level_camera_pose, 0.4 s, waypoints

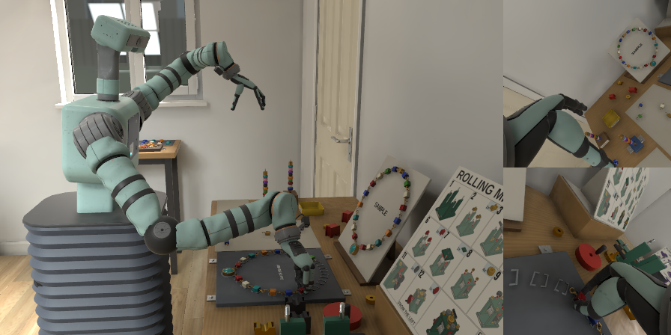R 118 544 975, 1 100 0, 41 0 -91, 5, tips 12 26 104, 13 51 105, 6 37 60. L -15 175 1524, 0 100 0, -100 0 -8, 81, tips 13 10 103, 18 -89 104, 3 -90 105. Base. Camera 567, 0 24 97, 100 1 0
R529636494501600500541500409005t500500500i500500500m500500500 L496544631500600500400500492081t500500500i500500500m500500500 B500500500

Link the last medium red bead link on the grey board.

R529636494501600500541500409009t500497501i500503500
